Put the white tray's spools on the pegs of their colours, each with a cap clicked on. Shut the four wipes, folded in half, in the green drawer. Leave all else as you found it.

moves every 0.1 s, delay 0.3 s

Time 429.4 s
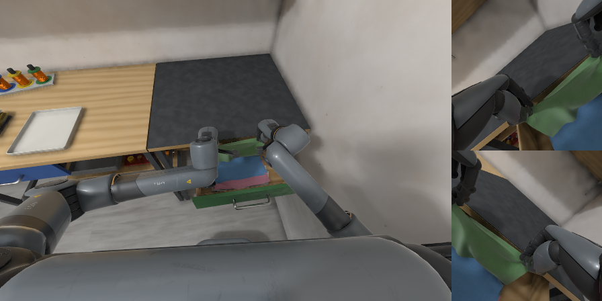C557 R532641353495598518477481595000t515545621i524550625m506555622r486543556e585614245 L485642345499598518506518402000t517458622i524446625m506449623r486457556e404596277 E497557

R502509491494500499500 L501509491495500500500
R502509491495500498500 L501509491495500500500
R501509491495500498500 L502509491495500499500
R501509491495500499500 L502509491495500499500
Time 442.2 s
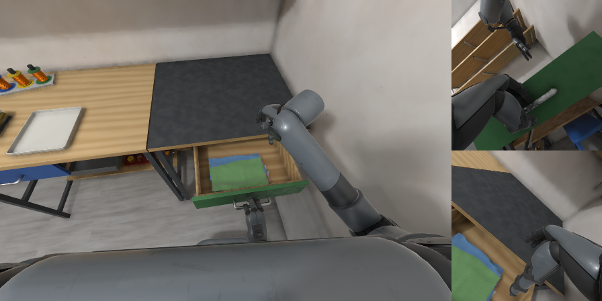C557 R534621350500600500476500597090t516493624i528600625m506600625r487540567e587611259 L524670293489569572510573432028t517475624i526431625m506432625r487460567e449621243 E497557

hold
Lt500495500i500505500m500506499
hold
Lt500495500i500505500m500506500
Lt500496500i499505500m500505500
Lt500496500i500505500m500505500
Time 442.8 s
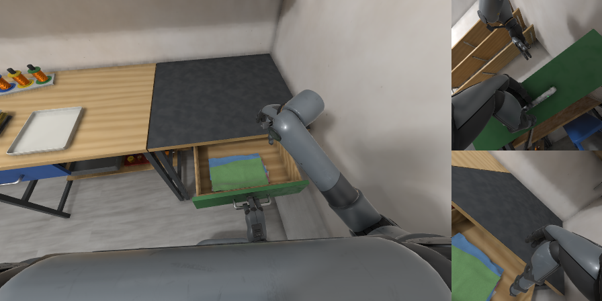C557 R534621350500600500476500597090t516493624i528600625m506600625r487540567e587611259 L524671293489569572510573432026t517475624i525432625m506432625r487460567e449621243 E497557

Lt500496500i499505500m500505500
Lt500496500i499506500m500505500
Lt500496500i499506500m500505500
Lt500496500i499506500m500505500
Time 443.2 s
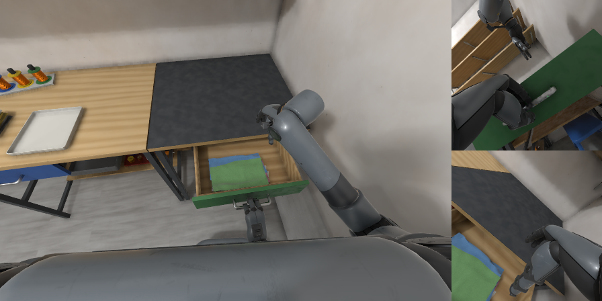C557 R534621350500600500476500597090t516493624i528600625m506600625r487540567e587611259 L524671293489569572510573432013t517469624i525438625m506440625r487460567e449621243 E497557

Lt500495500i500505500m500501500
Lt500496499i500503499m500502499
L500500500t502485494i499509496m500507496r500500498
Lt503475488i499514493m500513492r500500497
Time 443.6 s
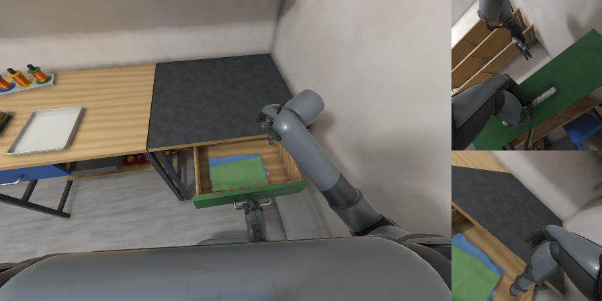C557 R534621350500600500476500597090t516493624i528600625m506600625r487540567e587611259 L524671293489569572510573432004t517465624i524444625m506445625r487460567e449621243 E497557

L500499500t504472486i499516492m500514491
L500498499501500500500t504473487i499515493m500512493r500500497
Lr500500497
Lm500510495
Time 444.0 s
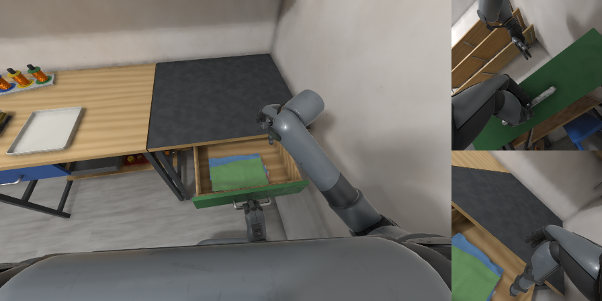C557 R534621350500600500476500597090t516493624i528600625m506600625r487540567e587611259 L523671294489569572510573432000t517462623i524446625m506447624r487460566e449621243 E497557

Lr500500497
hold
hold
L500496499m500510494r500499497
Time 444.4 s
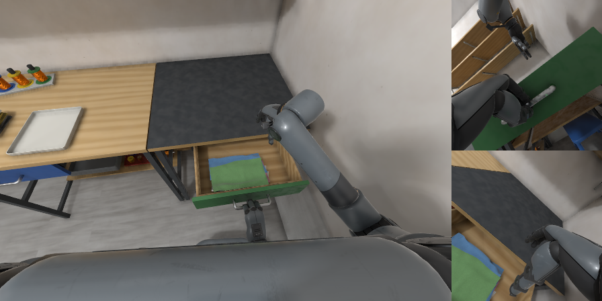C557 R534621350500600500476500597090t516493624i528600625m506600625r487540567e587611259 L523671294489568572510573432000t517460622i524448624m506450623r487460562e450621243 E497557

L500496501
L500496505
L499496509
L498496512r500499499
L498496515
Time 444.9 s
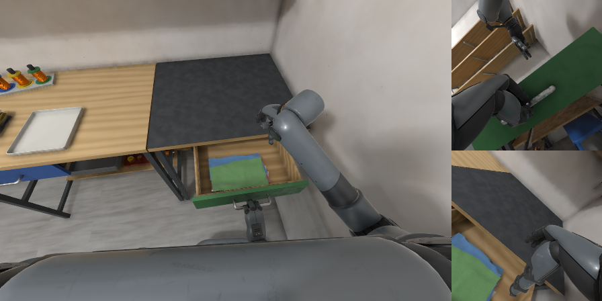C557 R534621350500600500476500597090t516493624i528600625m506600625r487540567e587611259 L523671294489568572510573432000t517460622i524449623m506451623r487459558e449621243 E497557

L498496518500500500500
L497496520
L497496522
L497496523
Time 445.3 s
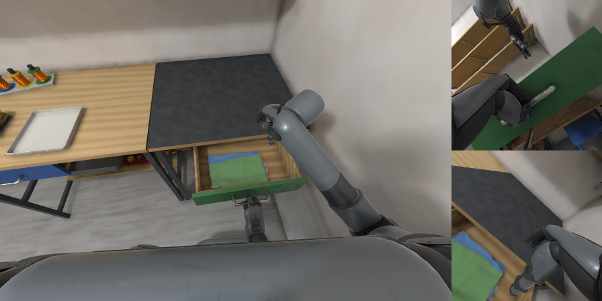C557 R534621350500600500476500597090t516493624i528600625m506600625r487540567e587611259 L522671299489568572510573432000t517460622i524449623m506452622r487458557e449621245 E497557

L497496523499500499500
L497496523
L498497522
L498497522500501500500
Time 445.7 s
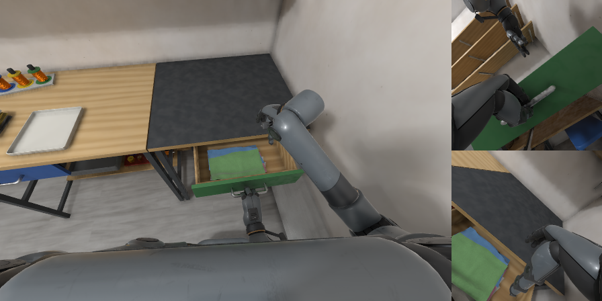C557 R534621350500600500476500597090t516493624i528600625m506600625r487540567e587611259 L521672306489568572510573432000t517460622i524450623m506452622r487458556e448620249 E497557

L497497522499501500500
L497497521498500500500
L497498522
L498498521
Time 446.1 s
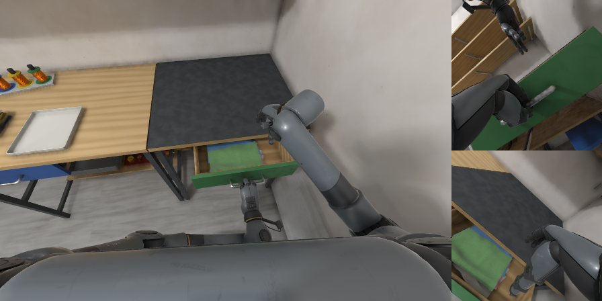C557 R534621350500600500476500597090t516493624i528600625m506600625r487540567e587611259 L520672317489569571510572432000t516460622i524450623m506452622r487458556e447619253 E497557

L497498521499500499500
L497499522
L497499522
L497499522t504474488r500499500
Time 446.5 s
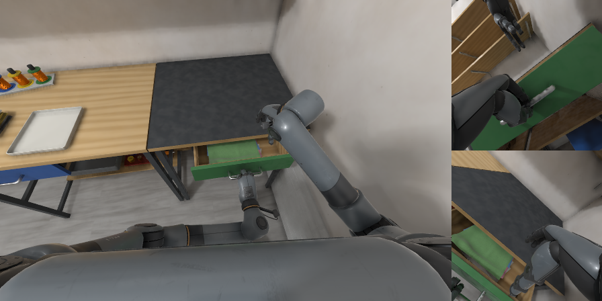C557 R534621350500600500476500597090t516493624i528600625m506600625r487540567e587611259 L518672327489570570510571430000t516460622i524450623m506452622r487458556e447618257 E497557

L498499521
L497499521
L497499520
L498499517
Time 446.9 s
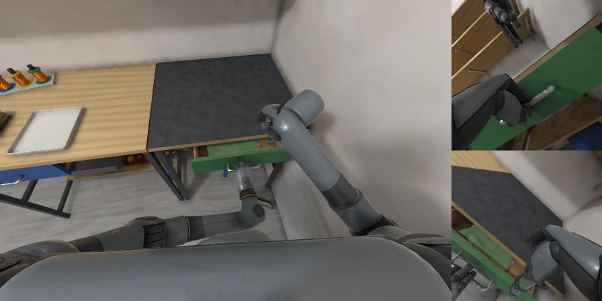C557 R534621350500600500476500597090t516493624i528600625m506600625r487540567e587611259 L517672336490571570511571430000t516459622i524450623m506453622r486458556e448617261 E497557

L499499514
L499499511
L499499509500500501500
L500499506
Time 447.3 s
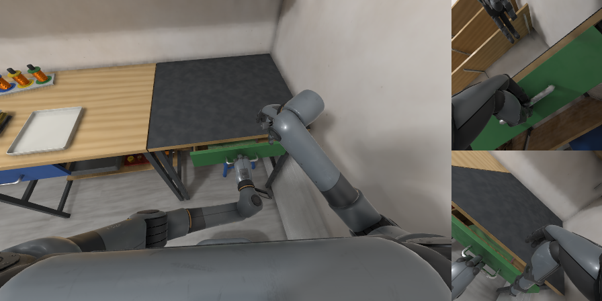C557 R534621350500600500476500597090t516493624i528600625m506600625r487540567e587611259 L516672345490571570511571430000t516459622i524450623m506453622r486457556e449615265 E497557

L500499504
hold
hold
hold
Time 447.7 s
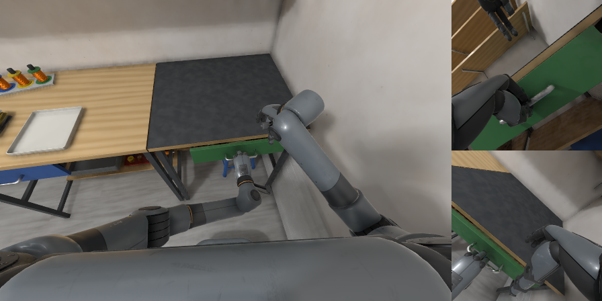C557 R534621350500600500476500597090t516493624i528600625m506600625r487540567e587611259 L515672349489571570511571430000t516459622i524450623m506453622r486457556e451614267 E497557

L501499500
L500499502
L500499503
L500499504
L500499504
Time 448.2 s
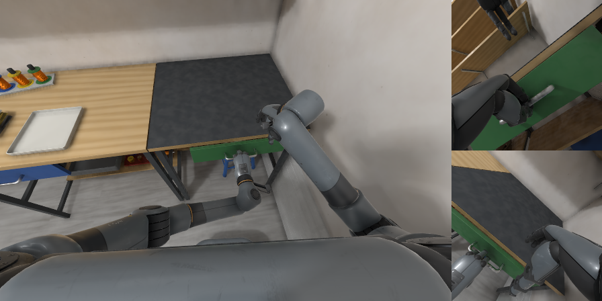C557 R534621350500600500476500597090t516493624i528600625m506600625r487540567e587611259 L515672350489571570511571430000t516459622i524450623m506453622r486457556e451614267 E497557

L500499504
L500499504
L500499504
L500499504
